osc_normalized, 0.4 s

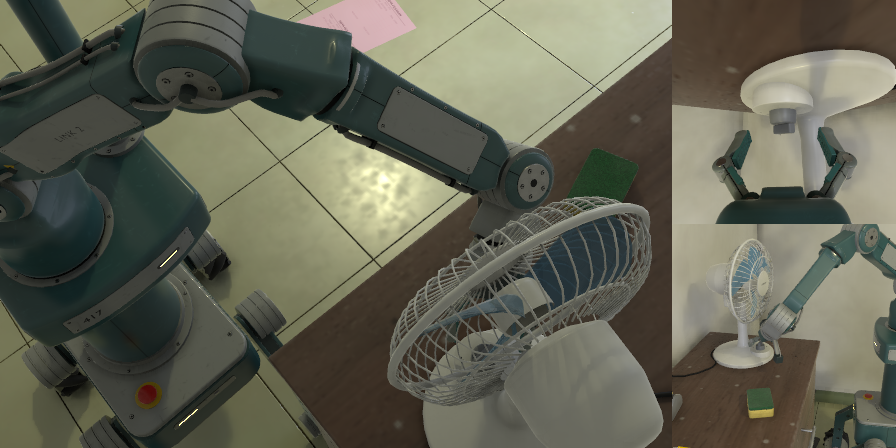R 542 299 863, 44 -59 -67, 80 60 -1, 70. Camera 696 44 1699, -42 25 -88, 66 74 -10

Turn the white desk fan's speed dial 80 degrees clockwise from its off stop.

[-0.293, 0.247, 0.299, 0.196, 0.189, 0.253, -0.99]
